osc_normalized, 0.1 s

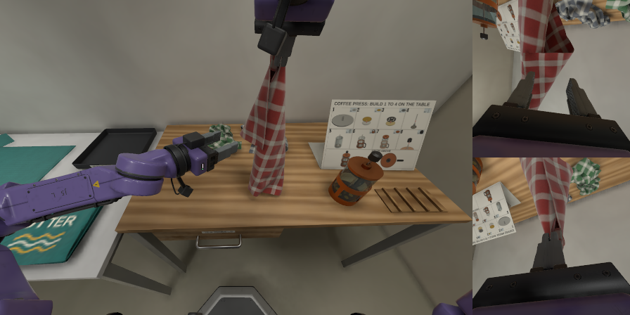R 491 -89 1326, 63 -14 -77, 22 97 0, 2. L 459 32 1135, 70 -68 -22, 70 72 0, 57. Base. Head 0 45. Camera 131 0 1404, 71 0 -71, 0 -100 0

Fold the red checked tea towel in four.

[0.038, -0.007, 0.035, 0.000, 0.000, 0.000, 0.97, 0.000, 0.000, 0.000, 0.000, 0.000, 0.000, -0.21, 0.000, 0.000, 0.000, 0.000, 0.000]
